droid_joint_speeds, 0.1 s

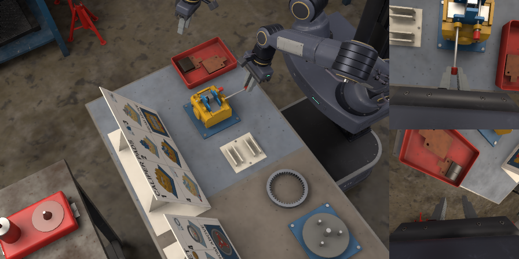R joints 64 30 79 94 125 -71 -104, 497 -340 169, 30 0 -95, 78 58 25, 34. L joints -17 41 39 107 117 -62 88, 406 -48 95, 34 0 -94, 0 -100 0, 12. Torso joints 444. Base. Camera 915 702 1367, -18 -47 -86, -88 47 -7

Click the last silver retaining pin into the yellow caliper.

[0.00, 0.00, 0.00, 0.00, 0.00, 0.00, 0.00, 0.69, 0.04, 0.06, -0.03, -0.13, -0.01, -0.01, -0.13, 1.00, 0.000, 0.000, 0.000, 0.00]
